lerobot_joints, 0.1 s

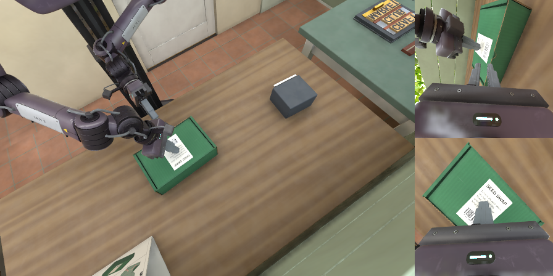R joints 21 18 -40 84 -54 -51 43, 482 -23 95, 24 29 -93, 78 -63 0, 0. L joints -13 7 -72 87 72 -10 -73, 343 -16 122, 92 3 -40, -39 -13 -91, 14. Torso joints 901. Base. Camera 783 -28 732, -38 17 -91, 58 81 -9
{"right_j1.pos": 20.5, "right_j2.pos": 18.4, "right_j3.pos": -39.6, "right_j4.pos": 84.4, "right_j5.pos": -54.3, "right_j6.pos": -51.1, "right_j7.pos": 43.4, "right_grip.pos": 0, "left_j1.pos": -13.1, "left_j2.pos": 7.2, "left_j3.pos": -72.3, "left_j4.pos": 87.5, "left_j5.pos": 72.0, "left_j6.pos": -9.6, "left_j7.pos": -73.0, "left_grip.pos": 13, "t1.pos": 901.2, "forward.pos": 0.0, "left.pos": 0.0, "turn_left.pos": 0.0}

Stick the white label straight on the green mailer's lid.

{"right_j1.pos": 20.2, "right_j2.pos": 18.6, "right_j3.pos": -40.7, "right_j4.pos": 83.5, "right_j5.pos": -52.0, "right_j6.pos": -50.3, "right_j7.pos": 42.0, "right_grip.pos": 1, "left_j1.pos": -16.0, "left_j2.pos": 11.3, "left_j3.pos": -69.7, "left_j4.pos": 94.4, "left_j5.pos": 70.3, "left_j6.pos": -10.6, "left_j7.pos": -71.5, "left_grip.pos": 13, "t1.pos": 902.0, "forward.pos": 0.0, "left.pos": -0.1, "turn_left.pos": 0.0}
